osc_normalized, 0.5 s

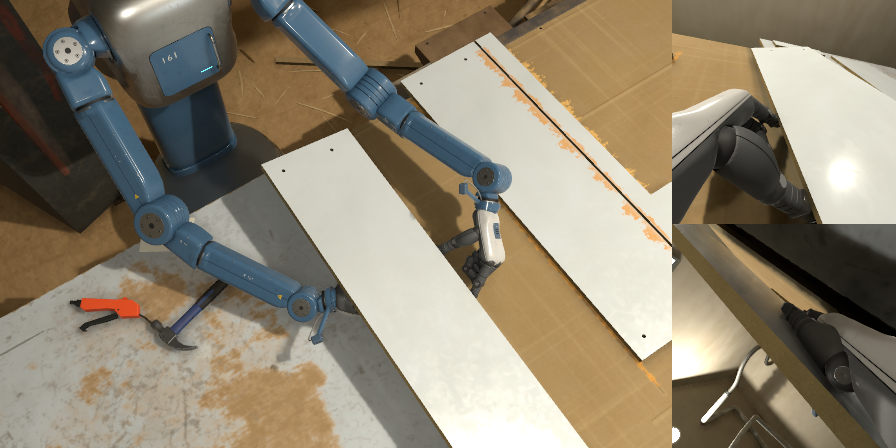R 983 156 189, 27 58 77, 44 63 -63, 41, tips 80 148 105, 38 203 138, 6 216 147, -25 203 141, -57 169 125. L 985 310 57, 0 -76 -65, -100 -1 1, 97, tips 27 14 176, 23 -147 177, 9 -62 106, -14 -57 94, -30 -55 85. Camera 1475 -268 1768, -41 21 -89, 53 85 -5

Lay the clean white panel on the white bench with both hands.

[-0.001, 0.001, 0.003, 0.001, 0.002, 0.006, 0.45, 0.000, 0.000, 0.000, 0.000, 0.000, 0.000, 0.002, 0.004, -0.006, -0.002, 0.009, -0.010, 0.005, 0.011, -0.004, 0.001, 0.004, 0.003, -0.008, 0.002, 0.004, -0.46, -0.029, 0.013, -0.006, -0.009, -0.006, -0.002, 0.000, 0.000, 0.000, 0.000, 0.000, 0.000, 0.000, 0.000, 0.000]
